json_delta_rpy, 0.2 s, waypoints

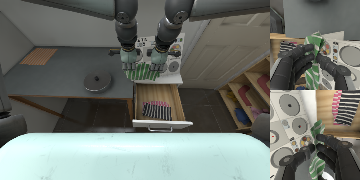R 516 -114 1002, 27 0 -96, -96 1 -27, 0, tips 0 -8 144, 23 12 146, 0 9 146, -23 11 146. L 522 28 1000, 25 1 -97, 97 0 25, 0, tips 0 10 145, 23 -11 146, 0 -8 145, -23 -11 147. Base. Head 0 58. Camera 124 -2 1374, 53 0 -85, 0 -100 0

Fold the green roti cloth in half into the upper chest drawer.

{"right": {"position": {"x": -0.4, "y": 0.8, "z": 0.3}, "rotation": {"roll": -0.1, "pitch": 0.0, "yaw": 0.0}, "thumb": {"thumb_x": 0.0, "thumb_y": 2.4, "thumb_z": -0.8}, "index": {"index_x": 0.0, "index_y": -0.2, "index_z": 0.0}, "middle": {"middle_x": 0.0, "middle_y": -7.1, "middle_z": -2.9}, "ring": {"ring_x": 0.0, "ring_y": 0.4, "ring_z": 0.3}}, "left": {"position": {"x": -0.4, "y": 0.8, "z": 0.2}, "rotation": {"roll": -0.1, "pitch": 0.0, "yaw": 0.0}, "thumb": {"thumb_x": 0.0, "thumb_y": -3.0, "thumb_z": -1.4}, "index": {"index_x": 0.0, "index_y": 0.5, "index_z": 0.5}, "middle": {"middle_x": 0.0, "middle_y": 4.5, "middle_z": -1.9}, "ring": {"ring_x": 0.0, "ring_y": -0.2, "ring_z": 0.1}}, "base": {"forward": -6.5, "left": -51.3, "turn_left": 0.0}, "head": {"pan": 0.1, "tilt": 0.0}}
